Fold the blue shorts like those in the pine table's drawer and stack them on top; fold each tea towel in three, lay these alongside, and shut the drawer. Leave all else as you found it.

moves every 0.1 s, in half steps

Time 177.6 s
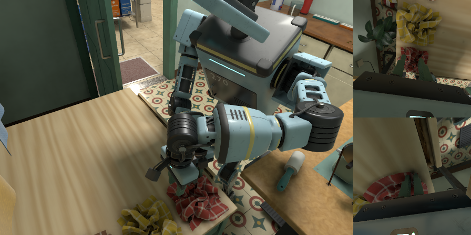C542 R525699384506599486591500542009e506673462 L502646339499600499449501586033e579587348

R494506499
R494506497
R494506497
hold
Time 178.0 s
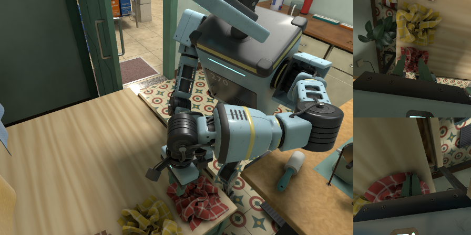C542 R524699384506599486591500542003e506673462 L502646339499600499449501586033e579587348

R496504500
hold
R498506500500502500495
hold
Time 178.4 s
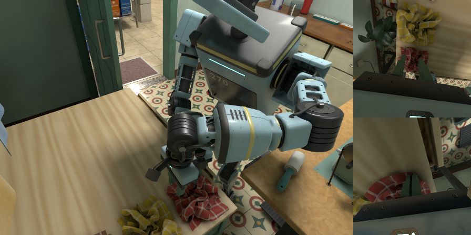C542 R523699384506599486591500542003e505673462 L502646339499600499449501586033e579587348

hold
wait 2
R495496506502496500500
R489490511502492500500
R486484513502492500500
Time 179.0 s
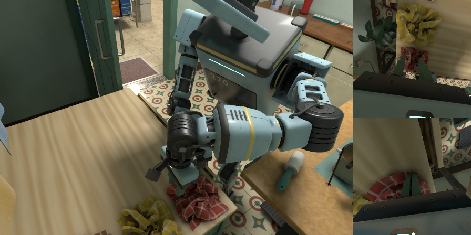C542 R522698385507599486590500544002e505673462 L502646339499600499449501586033e579587348

R488482515502492500500
R488482513502492500500
R486484515502492502500
R479488522502486502500
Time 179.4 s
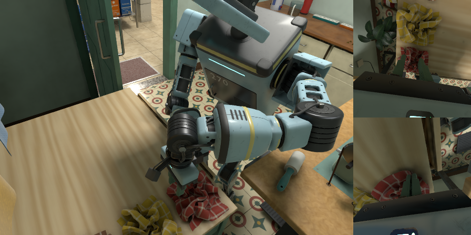C542 R520694388507599488587500549002e502673463 L502646339499600499449501586033e579587348

R472494531502480502500
R468496537504480502500e455502523
R468496537504480502500e443496524
R468498537502478502500e441492525
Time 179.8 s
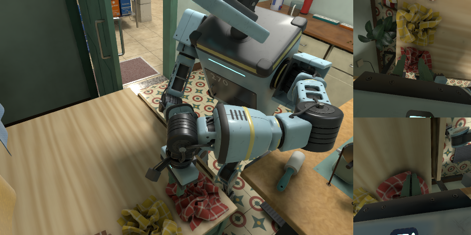C542 R514693394506599490581501559002e493673467 L502646339499600499449501586033e579587348

R468498537502478502500e446490528
R468498537504478502500e451490527
R468496537504478502500e453490525
R468496537502478502500e457492527
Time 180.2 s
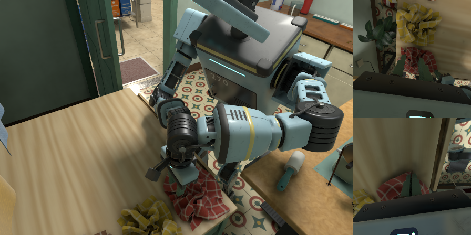C542 R506692403506600493568501573002e482671473 L502646339499600499449501586033e579587348

R468498535502480502500e460490530
R468498535502480502500e460488530
R468496535504478504500e454482529
R468496537504478504500e446474530
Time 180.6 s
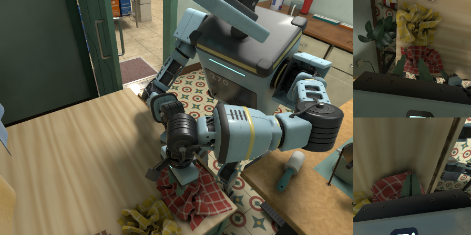C542 R500692409505600495558501581002e473668479 L502646339499600499449501586033e579587348

R468498537502478502500e444470534
R466498536502478502500e446466534
R466496536504480502500e448464534
R468496535504480502500e450460534
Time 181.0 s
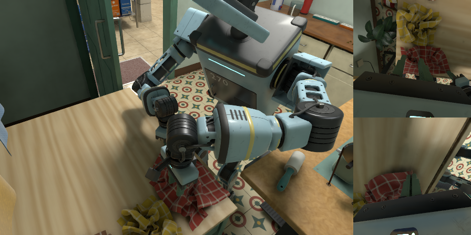C542 R492691418503600497542501591002e461661486 L502646339499600499449501586033e579587348

R468498535502478502500e454460535
R466496536502478502500e455458537
R468496537502478502500e459458538
R468496537504478502500e464456536
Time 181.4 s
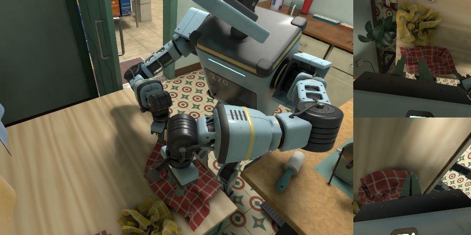C542 R485690426501600499527501596002e452652494 L502646339499600499449501586033e579587348

R470498533504480502500e472466535
R480498520
R493500507500496500500
hold
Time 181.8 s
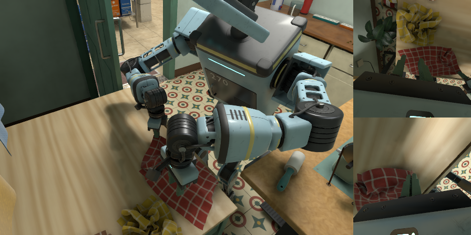C542 R480690430500600501519499598002e448648499 L502646339499600499449501586033e579587348

hold
hold
hold
R494482503500498500500e488480501 L484514514500510502500
R487464507500494500500e477460503 L469526527500520502500
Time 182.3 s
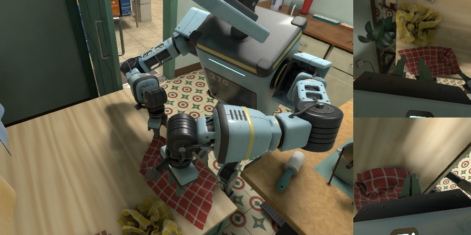C542 R480689431500600500518500598002e447646499 L501647340498600499451500587033e578588348

R483456508500492500500e479460506 L462532534500524502500
R483458510500494500500e485468508 L460530534500524502500
R485458508500494500500e483464508 L462532534500524504500
R485458508500492500500e481456508 L462532534500524504500
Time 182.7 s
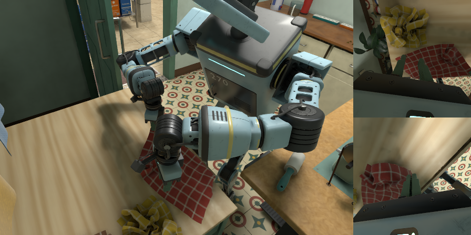C542 R477680432500600500514500599002e443638500 L493652346497600499466500594033e571591350

R485458508500492500500e485460508 L462532532500524504500
R485458510500494500500e489468509 L462532534500524502500
R485458510500494500500e489464507 L464532534498524502500
R485458508500492500500e487456509 L462532532498524504500
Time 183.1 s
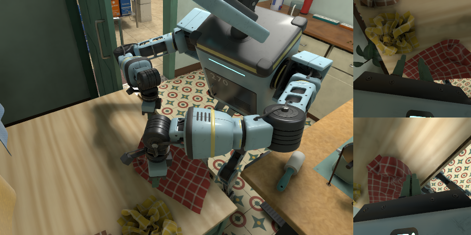C542 R473670434500600500508500600002e440630502 L484660354495600499485500599033e564596354

R485458508500492500500e489460509 L462530532500524504500
R485458508500494500500e493470509 L462530534500524504500
R485458508500494500500e493468509 L462530534500524504500
R485460508500494500500e493458509 L464528530500522502500
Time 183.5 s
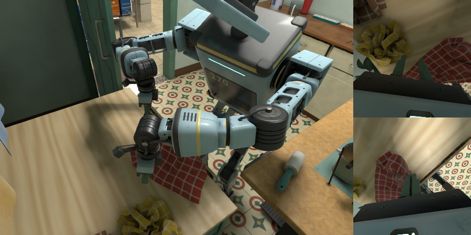C542 R470661436500600499503501600002e438622504 L476667361492600500503500600033e557600359

R491478505e495472506 L480520520500514502500
R496492502e498486504 L493506507500506502500
hold
hold
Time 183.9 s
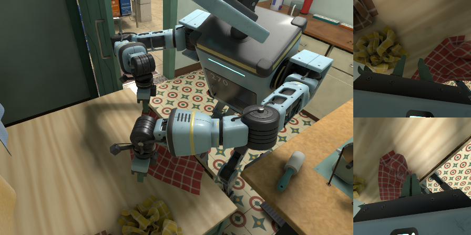C542 R469658437500600500501500600002e437618505 L473669364491600501510500599033e554602361

R500500500
hold
hold
hold
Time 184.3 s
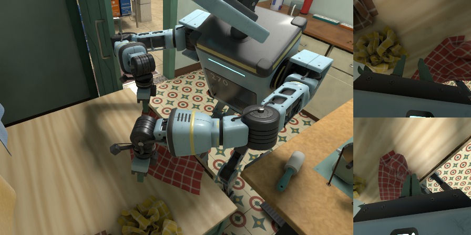C542 R469658437500600500501500600002e437618505 L473669364491600501510500600033e554602360

hold
hold
hold
hold
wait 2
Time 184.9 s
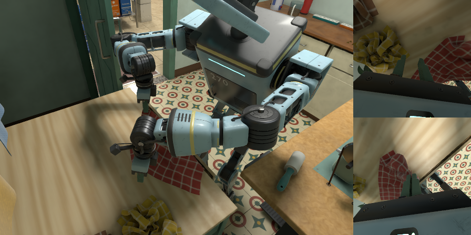C542 R469658437500600500501500600002e437618505 L473669364491600501510500600033e554602360

R507514511500502500500 L491502511502510502500
R514528522500504500500 L481504524503518506500
R515536526500506500500 L478506532503522508500
R515534526500506500500 L480506530503524508500
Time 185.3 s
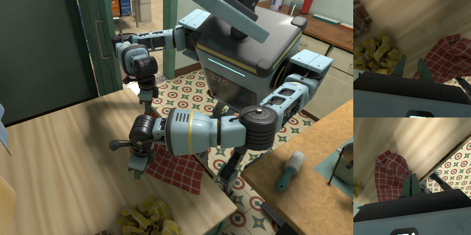C542 R471663440500600500504500600002e438620508 L470670368488599504520499598033e553604361

R515534526500506500500 L481506528503524508500
R515536526500506498500 L481506528503524508500
R515534526502508498500 L478506530503522508500
R515534526500508500500 L478506532503522508500
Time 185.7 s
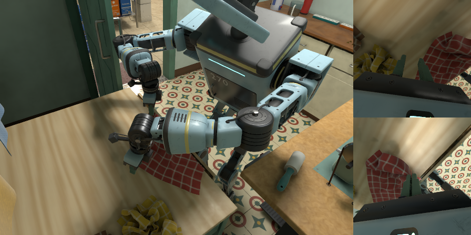C542 R474670445500600500508500600002e438624513 L467671373483598508536498593033e552607363

R515534526500506500500 L480506532503524508500
R515536526500506500500 L480506530503524508500
R517534526500506500500 L481506528503522508500e491506511
R515534526500506500500 L480506530503522508500
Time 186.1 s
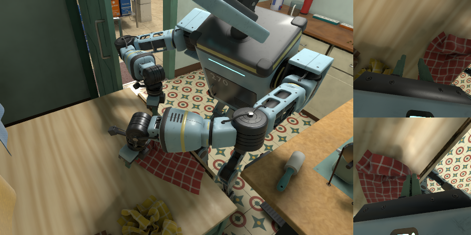C542 R478678451500600500514500599002e439627518 L462673380479597514553499585033e549609365

R515534526500506500500 L480506530503522508500
R515532524500506500500 L482508532505524507500
R508520515500504500500 L489512545505524507500
L495516560506526505500
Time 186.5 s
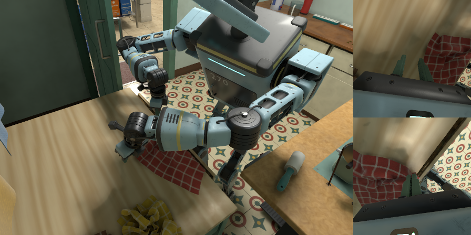C542 R480684456500600500518500598002e441630522 L458674388477595521567500574033e547612368

L498518566506526505500
L498518566506526505500
L500520566506526505500e488514517
L498518568506526505500
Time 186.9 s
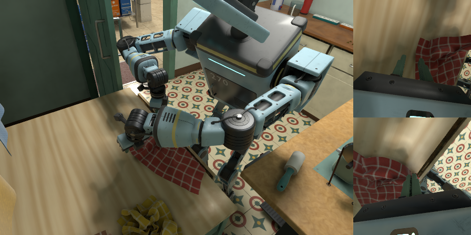C542 R480684456500600500518500598002e441630522 L458678400478593529579499562033e544616372

L498520568506524505500
L499518562506522505500
R502500500 L500510538504514502500
L500504514
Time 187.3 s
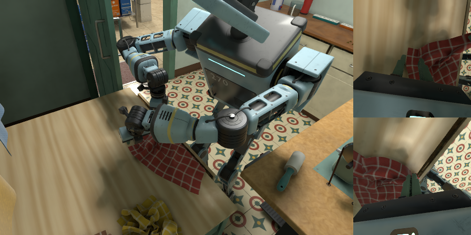C542 R480684456500600500518500598002e441630522 L457682414481591536588500547033e542620376

hold
hold
L497516508498498500492
L496534518496496498500
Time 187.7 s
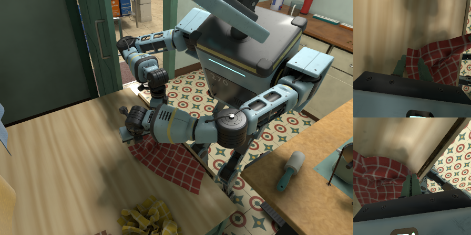C542 R481684456500600500518500598002e441630522 L457683415481591536588500547025e541620377

L495544526494494497500
L495542524494494497500
L498536514
L500530504
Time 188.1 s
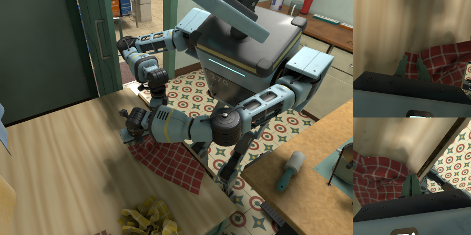C542 R481684456500600500518500598002e441630522 L456692420482593532587500550025e539624382

L500528498
L500524500e499506506
L500514500
hold
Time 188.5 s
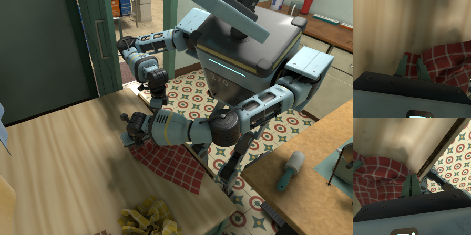C542 R481684456500600500518500598002e441630522 L456696419481593532587500550025e539626383

L500500500
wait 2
L500502500
L500504500
L500506500
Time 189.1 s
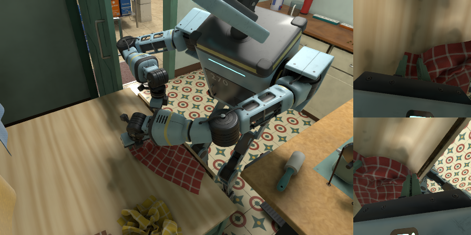C542 R481684456500600500518500598002e441630522 L456697419481593532587500550025e539627383

L500506500
L500506500
L500506500
hold
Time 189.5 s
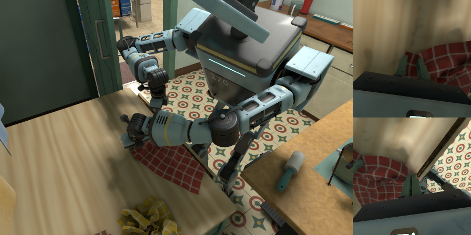C542 R481684456500600500518500598002e441630522 L456698420482593532587500550025e539627384

L500502500
L500502500
L500504500
L500504498
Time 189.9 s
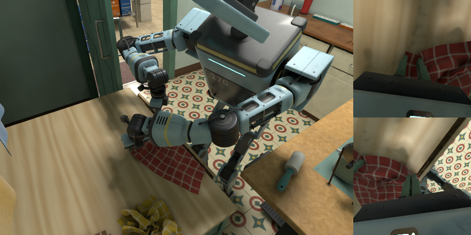C542 R481684456500600500518500598002e441630522 L457699420482593532587500550025e539628384

L500504498500500500495
L500506500
L502504500500498500495
L504504502
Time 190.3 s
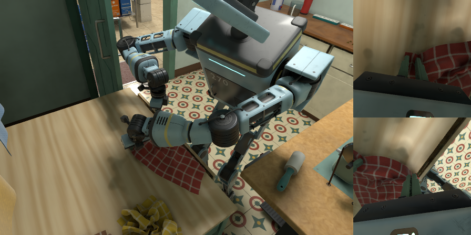C542 R481684456500600500518500598002e441630522 L456699420481593532587500550017e539628384

L504506502500500500497
hold
L504504502500500500496
hold
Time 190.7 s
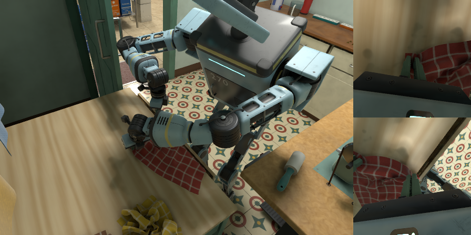C542 R481684456500600500518500598002e441630522 L457699420481593532586500551009e540628383

L504506502500500500497
hold
L506504503
hold
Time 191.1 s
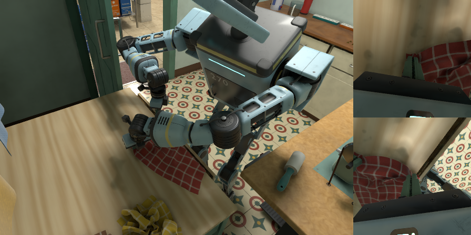C542 R481684456500600500518500598002e441630522 L458699420480593532586501551003e540628382

L504506502500500498495
L504506502
L504504502
hold
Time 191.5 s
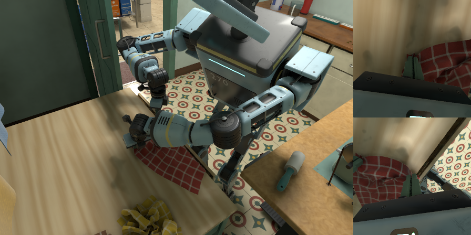C542 R481684456500600500518500598002e441630522 L458699421481593532586500551002e540628382

L502506500
hold
hold
L502504500
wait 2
L494484497498496498500
L488466497496492498500
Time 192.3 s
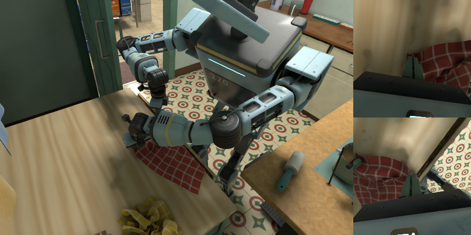C542 R481684456500600500518500598002e441630522 L457697420481593531585500552002e540627382

L484456498496490498500
L484456498498488498500
L482454496498488498500
L485458494498490498500
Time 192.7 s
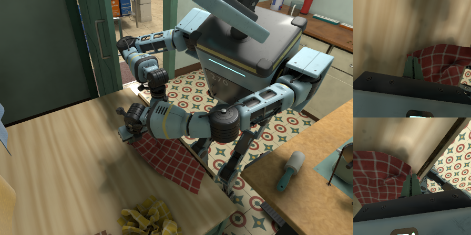C542 R481684456500600500518500598002e441630522 L454687419480594528581500559002e538622383

L490474497498494500500
L498490500
hold
hold
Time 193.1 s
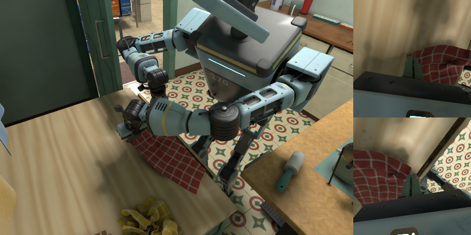C542 R481684456500600500518500598002e441630522 L453685419479594527580500560002e537620383

hold
L500502498
R500500496 L501502494500498500500 B500500499
R501500492500498500500 L503500490 B499499497
R501500488 L504500486500498500500 B499499494
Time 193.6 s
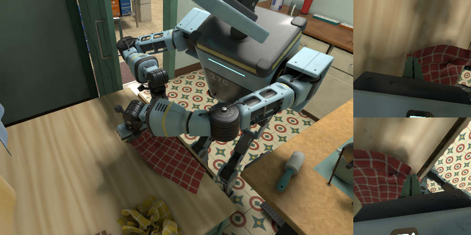C542 R481684456500600500518500598002e441631522 L453685419479594527580500561002e537620383

R502500486500498500500 L506500483500496500500 B498499492
R502500482500496500500 L508500479500496500500e508492483 B498498491
R505500478500494500500 L509500473500496500500 B497498489
R503500474500494500500 L509498471500494500500 B497497487
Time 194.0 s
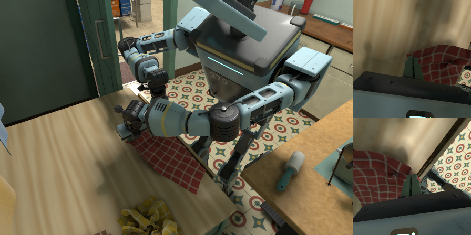C542 R481684456500600500517500598002e442631522 L453685418479594527580500561002e537618381

R503500470500494500500 L512500467500494500500 B497497485
R506498468500494500500 L513498461500494500500 B497497484
R506500466500494500500 L515500457502492498500 B496497483
R506500462500492500500 L517500456500492500500 B496496481
